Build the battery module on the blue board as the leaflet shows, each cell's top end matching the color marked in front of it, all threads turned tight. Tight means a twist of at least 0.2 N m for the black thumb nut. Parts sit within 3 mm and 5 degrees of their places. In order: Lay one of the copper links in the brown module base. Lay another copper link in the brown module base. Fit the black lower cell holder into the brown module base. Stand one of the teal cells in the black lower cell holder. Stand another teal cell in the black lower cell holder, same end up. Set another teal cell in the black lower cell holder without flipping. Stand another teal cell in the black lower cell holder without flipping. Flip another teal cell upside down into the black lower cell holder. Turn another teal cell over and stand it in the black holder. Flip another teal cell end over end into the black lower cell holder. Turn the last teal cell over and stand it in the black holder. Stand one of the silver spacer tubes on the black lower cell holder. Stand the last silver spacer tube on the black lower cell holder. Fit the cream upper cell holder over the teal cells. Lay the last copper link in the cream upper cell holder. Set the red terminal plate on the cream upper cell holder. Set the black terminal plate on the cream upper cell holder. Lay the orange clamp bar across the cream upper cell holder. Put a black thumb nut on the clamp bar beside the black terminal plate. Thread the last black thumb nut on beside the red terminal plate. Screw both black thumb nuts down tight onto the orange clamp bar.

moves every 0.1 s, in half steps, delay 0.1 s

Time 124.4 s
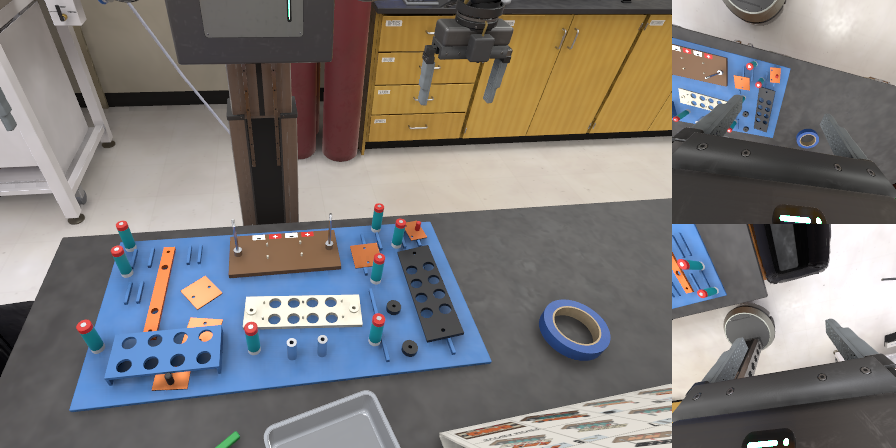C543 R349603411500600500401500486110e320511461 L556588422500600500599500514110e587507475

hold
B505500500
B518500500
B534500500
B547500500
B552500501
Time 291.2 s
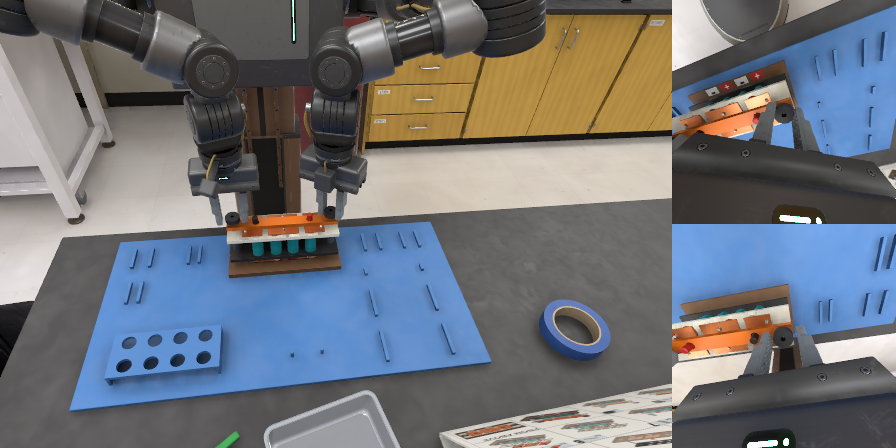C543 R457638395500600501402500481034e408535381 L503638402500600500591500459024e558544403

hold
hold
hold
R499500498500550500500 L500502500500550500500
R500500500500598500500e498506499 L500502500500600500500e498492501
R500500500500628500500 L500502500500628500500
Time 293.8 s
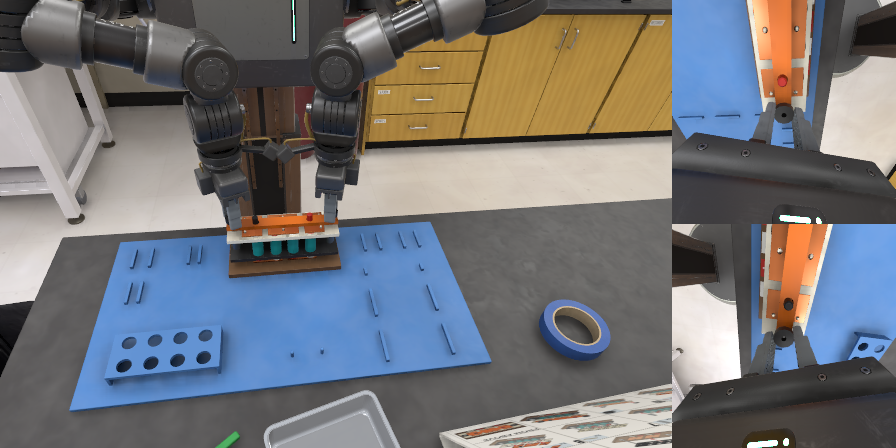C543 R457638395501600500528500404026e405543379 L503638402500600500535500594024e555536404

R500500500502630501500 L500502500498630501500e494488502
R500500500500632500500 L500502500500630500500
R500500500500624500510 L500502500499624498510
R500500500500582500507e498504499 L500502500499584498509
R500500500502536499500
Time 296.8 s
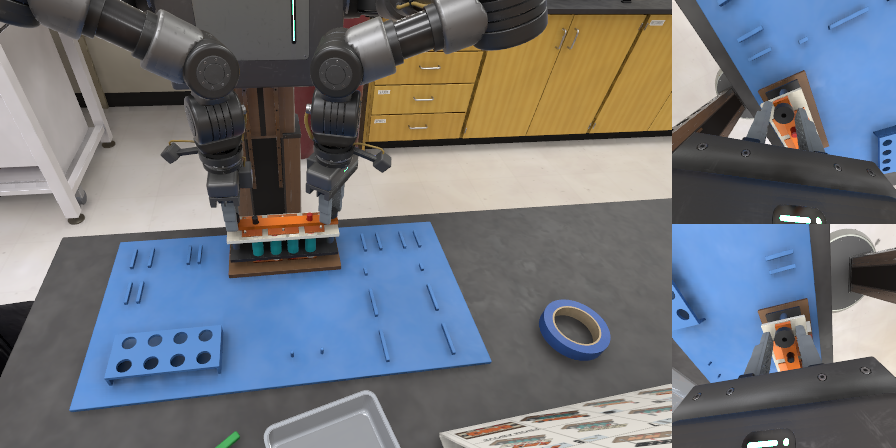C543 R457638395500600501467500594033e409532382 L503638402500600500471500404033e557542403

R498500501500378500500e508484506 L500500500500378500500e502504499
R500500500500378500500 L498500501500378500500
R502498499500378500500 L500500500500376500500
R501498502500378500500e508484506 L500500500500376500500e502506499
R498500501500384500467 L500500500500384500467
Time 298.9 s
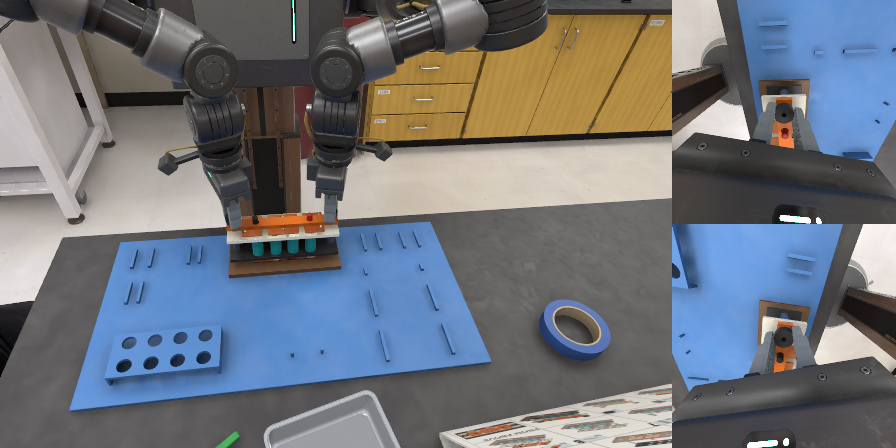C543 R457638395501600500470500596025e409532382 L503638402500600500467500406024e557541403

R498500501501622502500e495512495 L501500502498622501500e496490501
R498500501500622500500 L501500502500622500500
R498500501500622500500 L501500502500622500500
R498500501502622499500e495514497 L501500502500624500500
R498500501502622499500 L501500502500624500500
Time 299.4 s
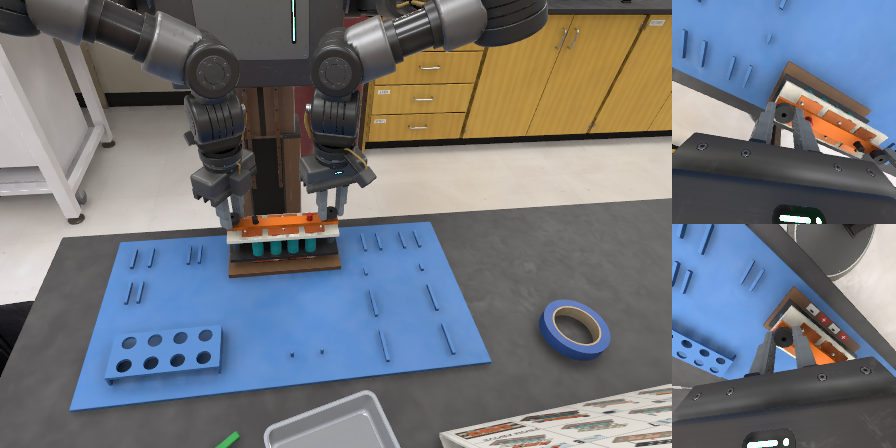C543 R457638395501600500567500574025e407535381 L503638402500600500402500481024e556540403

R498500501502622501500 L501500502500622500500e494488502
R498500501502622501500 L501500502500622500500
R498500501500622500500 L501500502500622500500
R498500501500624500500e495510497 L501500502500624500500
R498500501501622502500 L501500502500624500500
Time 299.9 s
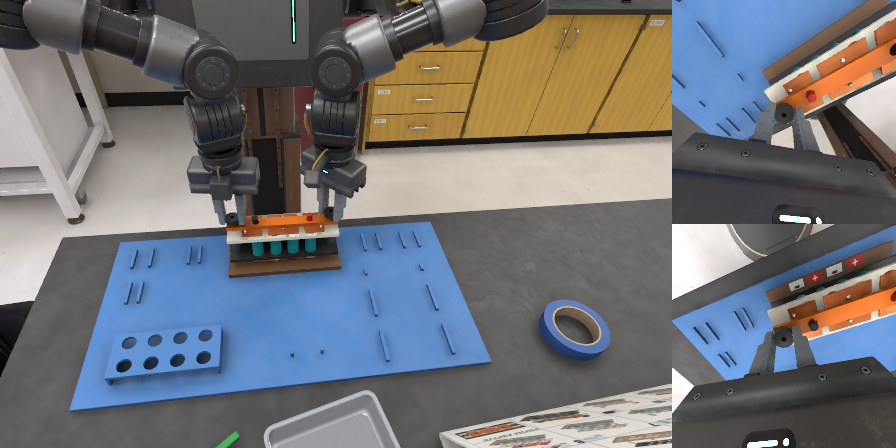C543 R457638395501600500598499480025e406539380 L503638402500600500434500575024e556538403

R498500501501622502500 L501500502498622501500e494492502
R498500501501622502500 L501500502500622500500
R498500501502622501500 L501500502500622500500
R498500501502622501500e497510497 L500500500500624500500e494490502
R500500500502622501500 L500500500500622500500
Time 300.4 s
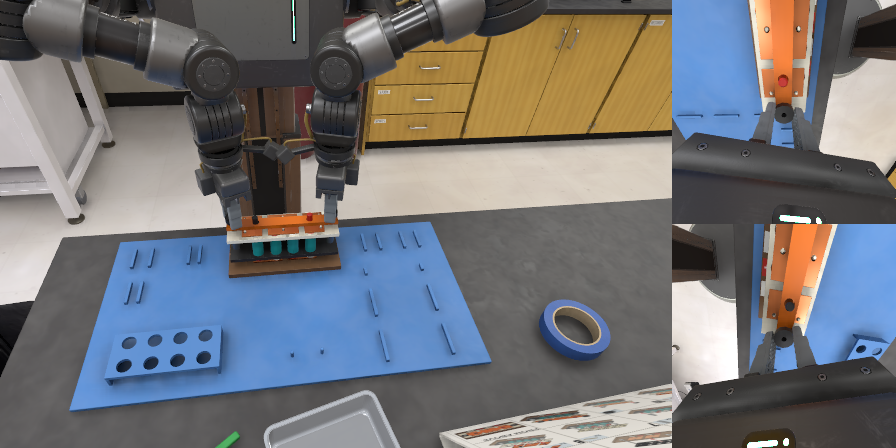C543 R457638395501600500533500406025e405542379 L503638402500600500531500595024e555536404

R500500500501624502500 L500500500500624500500
R500500500501622502500 L500500500500622500500
R500500500502622499500e496510499 L500500500498624501500e494490502
R500500500500614500510 L500500500498614501510
R500500500500578500509 L500500500498578501509
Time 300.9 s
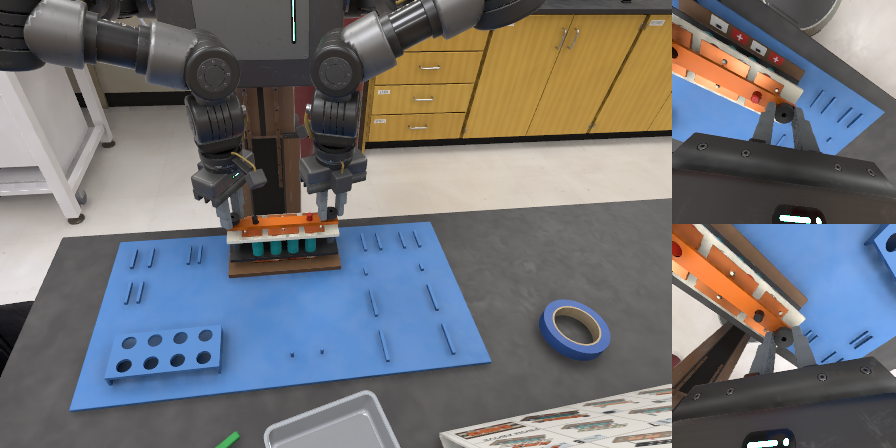C543 R457638395500600500436500423025e404545378 L503638402500600500597500522024e554534404

hold
R500500500
R500500500500492500500 L500500500500492500500
R499500502500454500500 L501500502500454500500
R501500502500410500500 L501500502500410500500
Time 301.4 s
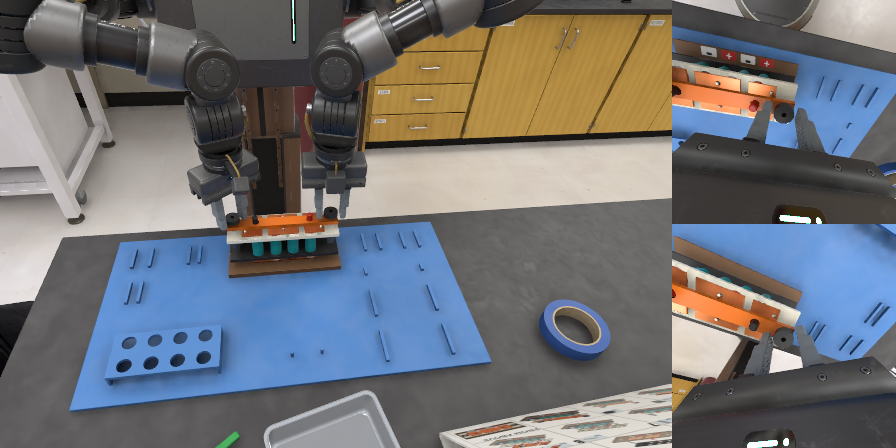C543 R457638395500600500433500426034e404545378 L503638402499600500598501518033e554534404

R500500500500384500500e503486503 L500498500500384500500e502502499
R500500500500378500500 L498500501500378500500
R500498500500378500500 L500500500500378500500
R501498502500378500500e505484503 L498500501500378500500
R500500500500378500500 L500498500500378500500
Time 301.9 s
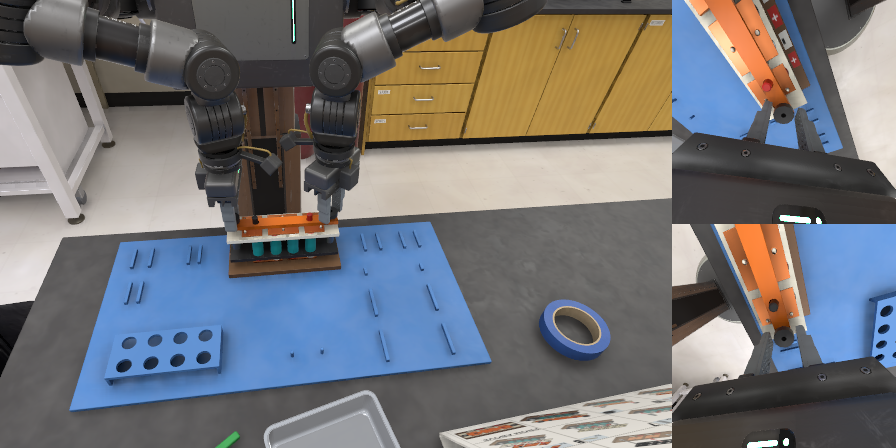C543 R457638395500600500528500404034e405542379 L503638402500600500536500593033e554536403

R500500500500378500500 L500500500501378502500e504502501
R500500500499376498500 L500500500501376502500
R500500500499376498500e501482504 L500500500500378500500
R498500501500378500500 L498498501500378500500
R501498502500376500500 L501500502500376500500
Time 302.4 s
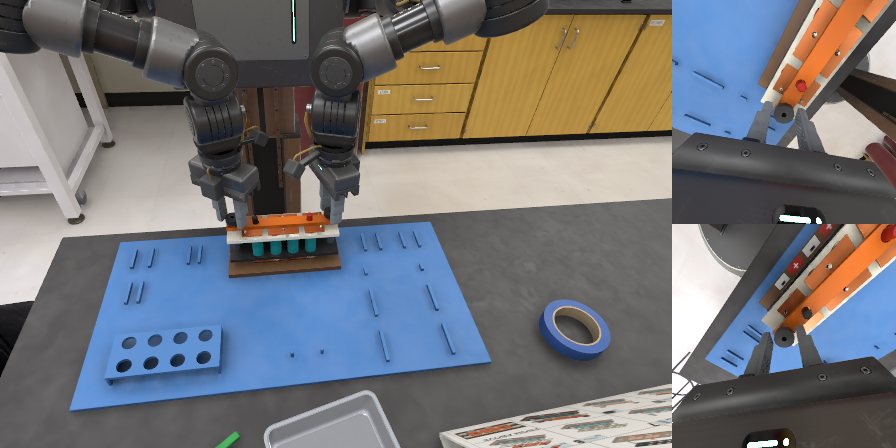C543 R457638395500600500597500475034e406538380 L503638402500600500438500579033e555537403

R501498502500378500500 L501500502500378500500
R500500500499378498500e505486505 L502500499500378500500e502506499
R500500500499376498500 L499500498500376500500
R500500500499378498500 L498500501500376500500
R500500500500378500500 L498500501500378500500e504504499
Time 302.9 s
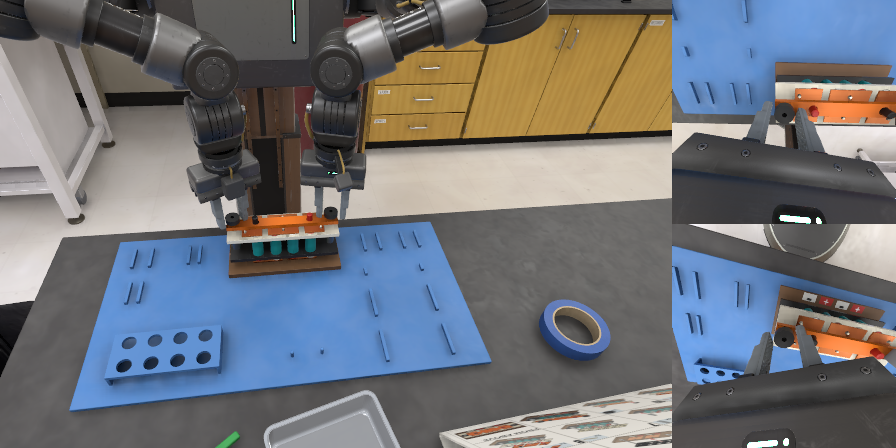C543 R457638395501600501571499571034e407536381 L503638402500600500401500487033e556540403

R500500500498376501500 L500500500500378500500
R500500500500378500500e510486506 L502500499500378500500
R500500500500378500500 L501500502500378500500
R500498500499378498500 L500500500500378500500
R498498501499376498500e506484507 L500500500500378500500e502504499
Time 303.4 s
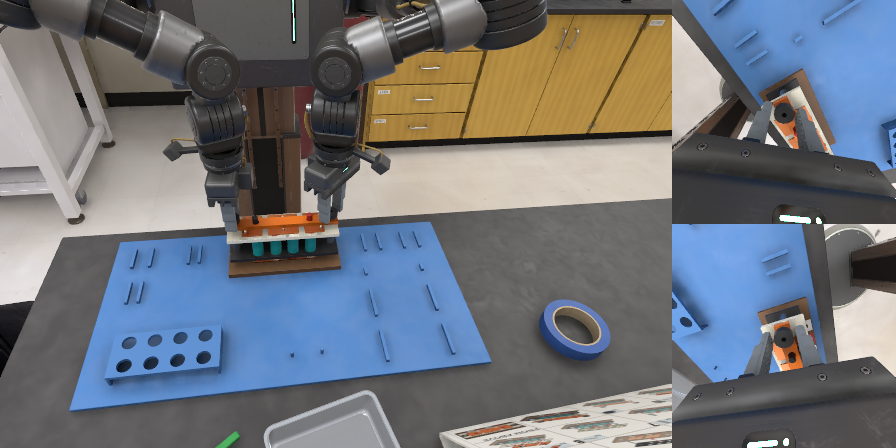C543 R457638395500600500474500597034e409533382 L503638402500600500461500408033e557542403

R498500501500376500500 L500500500500376500500
R500500500500376500500 L499498502500376500500
R500500500500378500500 L501500502501378502500
R500498500500378500500e508484506 L500500500501376502500e504504501
R500500500500378500500 L500500500500376500500
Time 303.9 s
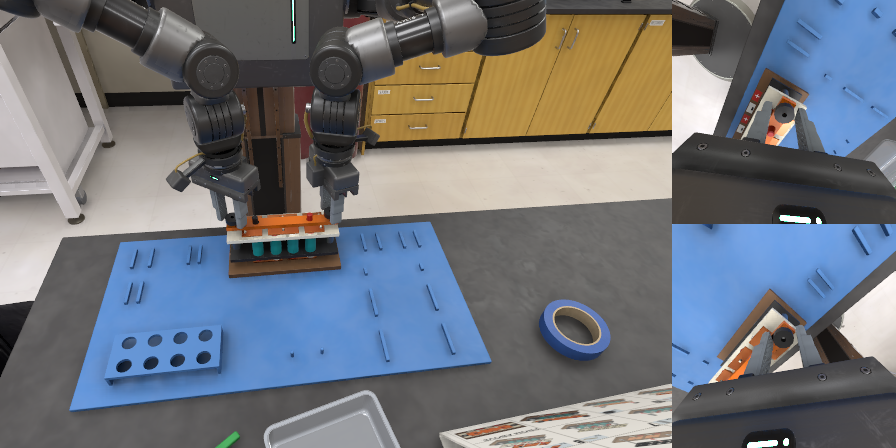C543 R457638395500600500404500526034e411529383 L503638402499600500560500420033e558543403

R501500502500386500467 L500498500500386500467
R500500500500424500500 L498500501500424500500
R500500500500466500500
L500500500500494500500
hold
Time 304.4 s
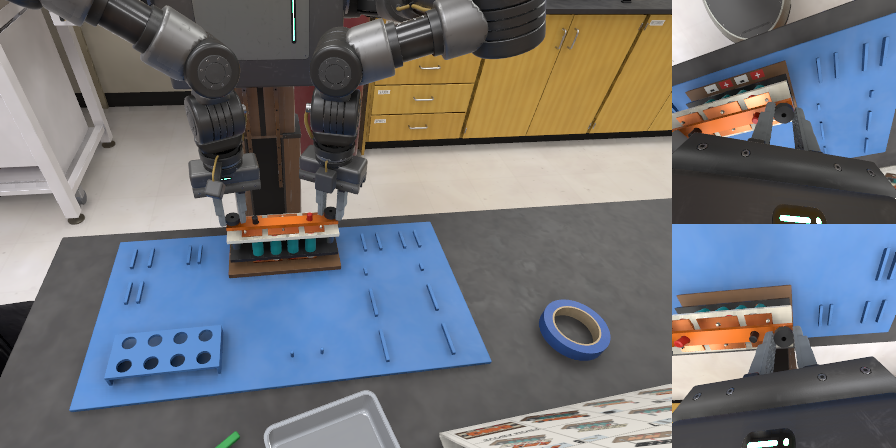C543 R457638395500600500404500472026e412528384 L503638402500600500593500463026e558544403

hold
R500500500500548500500e500502500 L500500500500546500500
R500500500500594500500 L500500500500592500500
R500500500500620500500 L500500500500620500500e496490501
R500500500500622500500 L500500500500622500500
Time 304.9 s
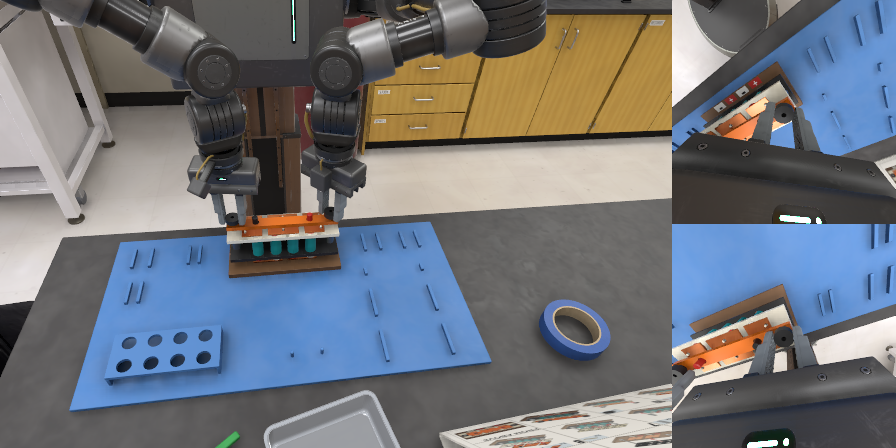C543 R457638395500600500402500521026e411529383 L503638402500600500564500424026e558543403

R499500498500622500500e493510496 L500500500500622500500
R499500498500622500500 L500500500500622500500
R500500500500622500500 L500500500499622498500e494490500
R500500500500624500500 L498500501499624498500
R500500500500622500500 L498500501500622500500
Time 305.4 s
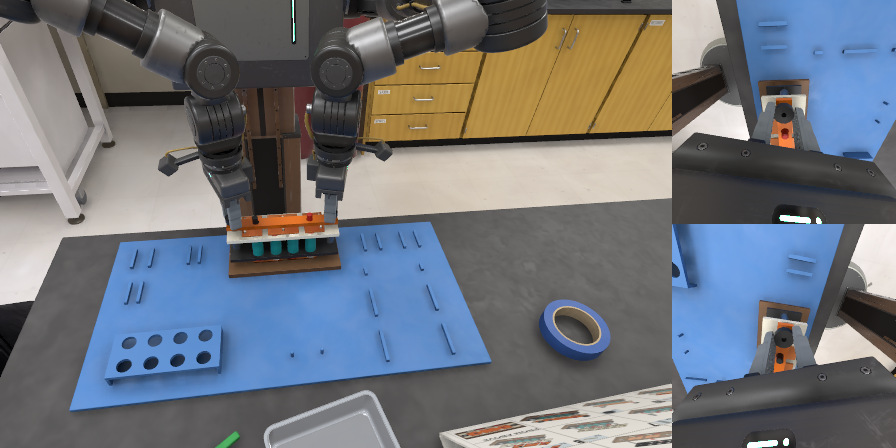C543 R457638395500600500469500595025e409532382 L503638402500600500467500406026e557541403

R500500500500624500500e495512495 L498500501500624500500e498492501
R500500500500622500500 L499500502500622500500
R500500500502622499500 L501500502500622500500
R500500500502622499500e495512495 L501500502500622500500e499490502
R499500498500624500500 L501500502500624500500
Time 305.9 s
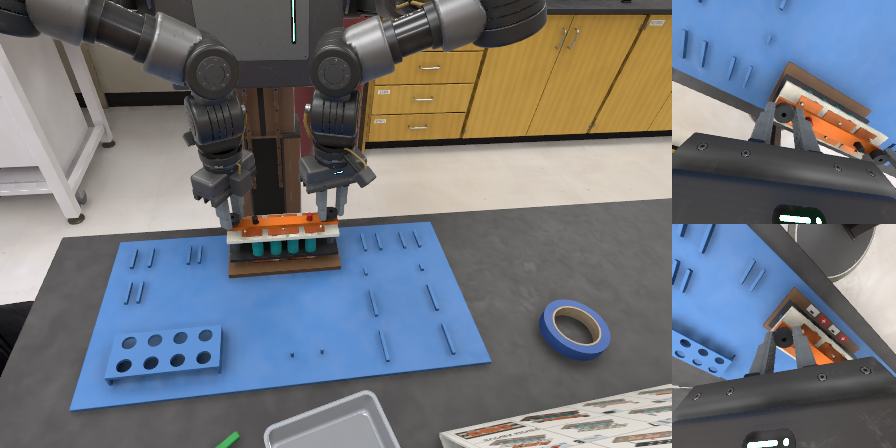C543 R457638395501600500566499575025e407536381 L503638402500600500402500481026e556540403

R499500498500624500500 L501500502500624500500
R499500498500624500500 L500500500500622500500
R499500498500622500500e495512497 L500500500500622500500e496490501
R499500498502624499500 L499500498500624500500
R498500499502624499500 L500500500500624500500
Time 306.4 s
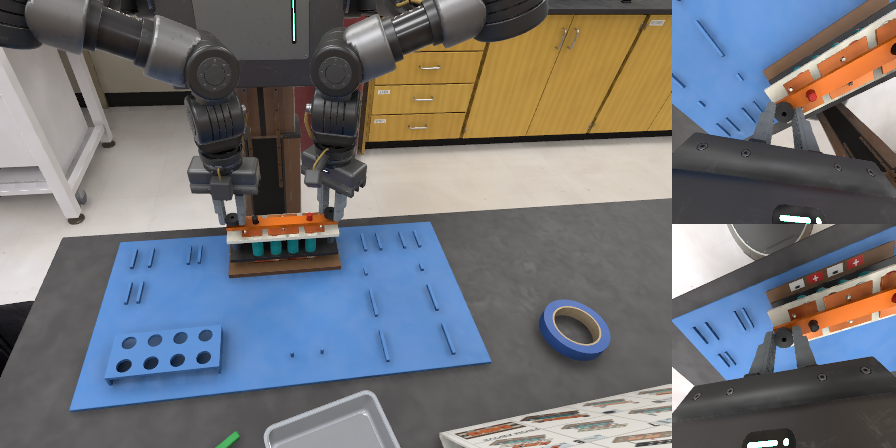C543 R457638395501600500598499481025e406539380 L503638402500600500434500575024e556538403

R498500499502624499500e495512497 L498500501500622500500e494492502
R498500499501622502500 L498500501500622500500
R498500499501622502500 L498500501500624500500
R498500499501624502500 L498500501500624500500
R498500499501622502500e497510497 L498500501500622500500e492490500
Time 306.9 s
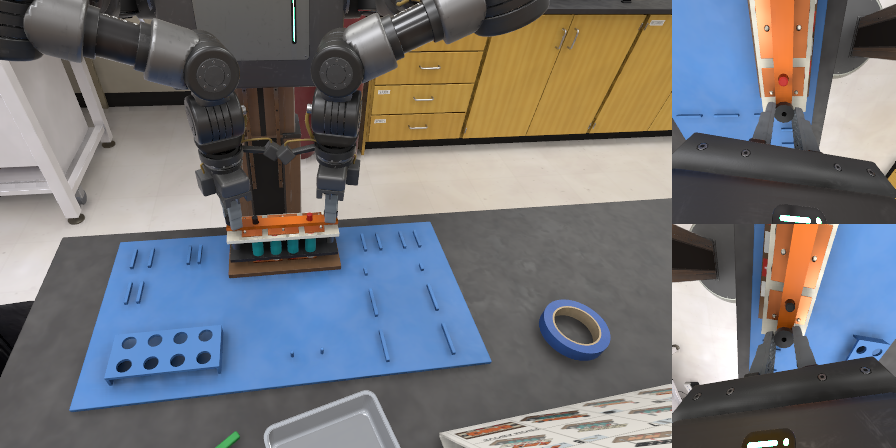C543 R457638395501600500532500405025e405542379 L503638402500600500532500595024e555536404

R498500501500622500500 L499500502500622500500
R498500501500624500500 L499500502500624500500
R498500501502624501500e498508499 L499500502500622500500
R498500501502616499510 L499500502498616501510
R498500501502576499509 L499500502498576501509
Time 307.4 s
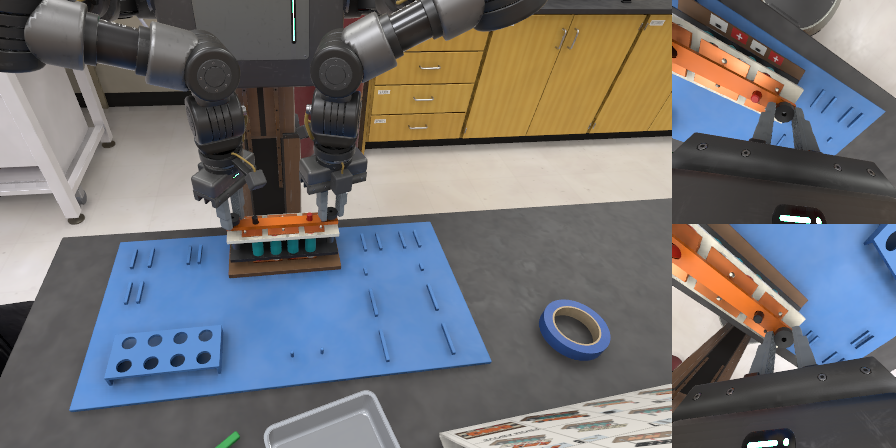C543 R457638395500600500436500423025e404545378 L503638401500600500597500523024e554534404

R498500501500534500500 L499500502500534500500
hold
R501500502500492500500 L500500500500492500500
R501500502500452500500 L502500499500454500500e498496501
R500500500500410500500 L502500499500410500500
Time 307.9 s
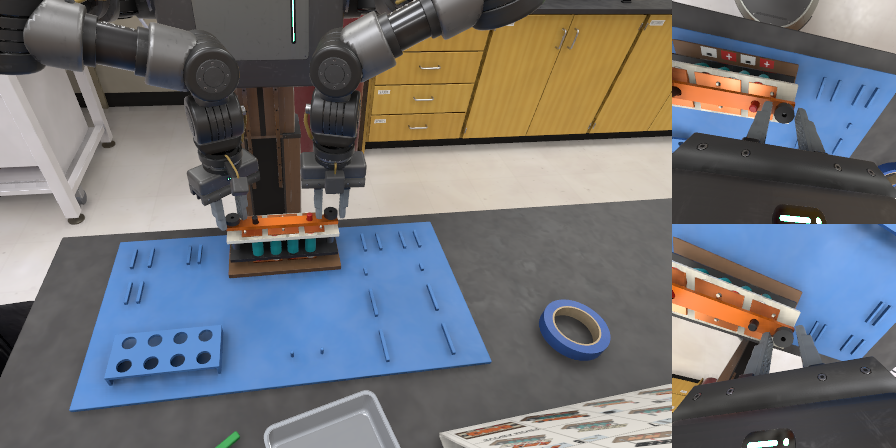C543 R457638395500600500433500426034e404545378 L503638402500600500598500518033e554534404

R500500500500384500500 L500500500500384500500
R500500500500378500500e505488503 L499500502500378500500
R500500500500378500500 L500500500500378500500
R500498500500378500500 L502500499500378500500e500504500
R500498500500376500500 L500498500500376500500
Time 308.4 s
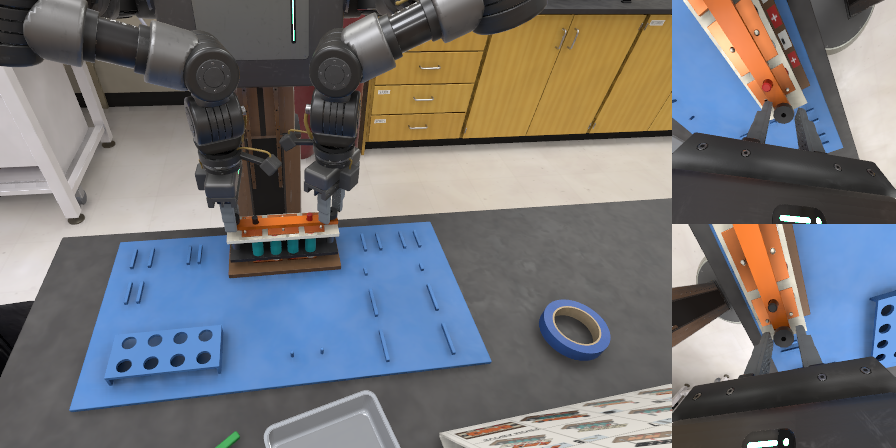C543 R457638395500600501527500404034e405543379 L503638402500600500537500593033e555536403

R500500500500378500500e507484504 L498498501500378500500
R500500500499378498500 L498500501500378500500
R501500502499378498500 L500500500500378500500
R500500500499376498500e505484505 L502500499500376500500e504506501
R500500500500378500500 L500500500500378500500
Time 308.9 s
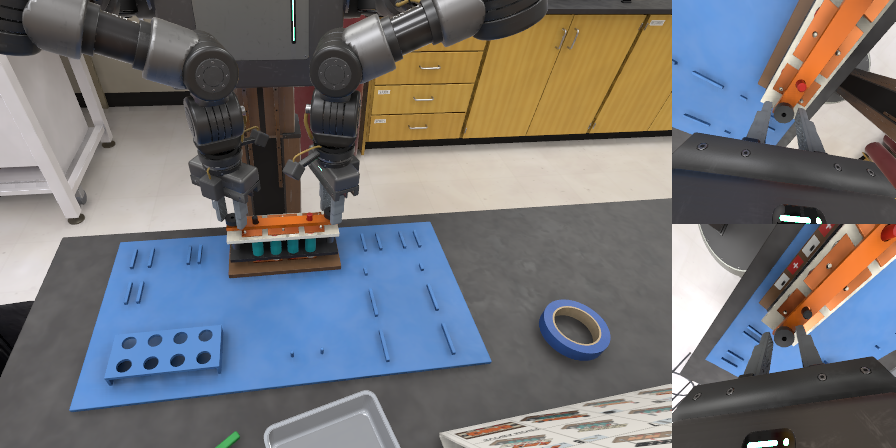C543 R457639395501600501597499475034e406539379 L503638402500600500438500578033e556538403

R500498500498378501500 L501500502500378500500
R501498502500376500500 L499500502500376500500e504504499
R500500500499378498500 L500500500500378500500
R498500501499378498500 L500498500500378500500
R498500501499378498500e503482505 L500500500500378500500
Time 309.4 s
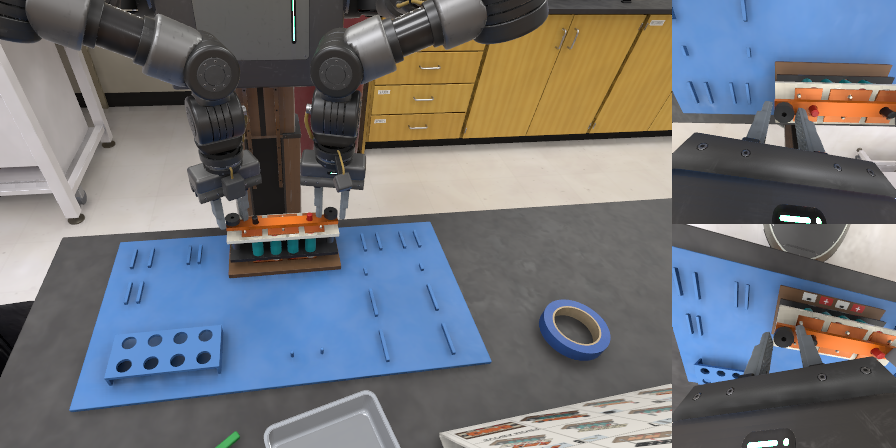C543 R457638395501600500571499570034e407536380 L503638402500600500401500487033e557540403

R500500500500376500500 L500500500500376500500
R502500499500378500500 L500500500500378500500e498506499
R501500502500378500500 L500500500500378500500
R500498500499378498500 L500500500500378500500
R498500501499378498500 L500500500500378500500e502506499
